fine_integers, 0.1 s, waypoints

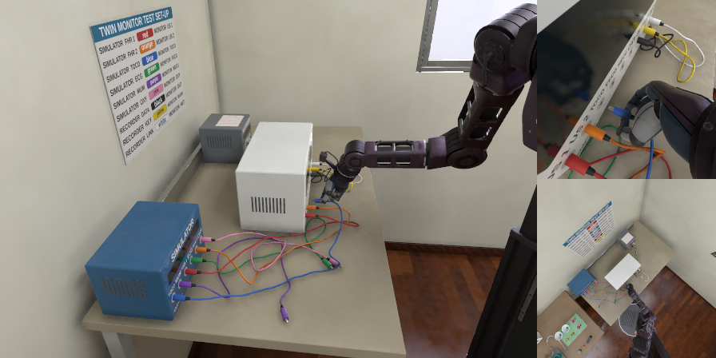R 242 -507 40, 58 12 -81, -44 -79 -43, 2, tips 14 29 89, 16 48 91, 5 38 52, -9 35 47, -18 35 42. Base. Camera 716 310 666, -31 -81 -49, -93 37 -4
24231,-50740,4029,-25973,8248,-7708,175,1405,2862,8932,1598,4776,9095,508,3817,5235,-873,3550,4666,-1846,3539,4242,0,0,0

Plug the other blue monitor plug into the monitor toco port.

24825,-50958,4055,-25825,8826,-7391,0,1597,3576,8627,1752,3966,8684,509,3738,5302,-908,3578,4631,-1820,3561,4169,8,10,-1
